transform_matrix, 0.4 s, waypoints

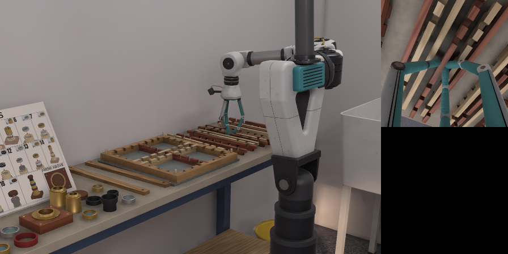R 566 -416 25, 0 0 -100, 1 -100 0, 7, tips 0 -15 199, 6 5 198, -4 5 199. Base. Camera -865 1458 689, 64 -72 -26, -75 -66 0
matrix: 1.000 0.010 0.002 0.566 0.010 -1.000 -0.002 -0.416 0.002 0.002 -1.000 0.025; gripper: 0.007; thumb: 0.000 -0.015 0.199; index: 0.006 0.005 0.198; middle: -0.004 0.005 0.199
base: 0.000 0.000 0.000

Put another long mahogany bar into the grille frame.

matrix: 1.000 0.010 0.003 0.566 0.010 -1.000 -0.002 -0.415 0.003 0.002 -1.000 0.060; gripper: 0.000; thumb: 0.000 -0.004 0.196; index: 0.000 -0.003 0.195; middle: 0.004 -0.005 0.195
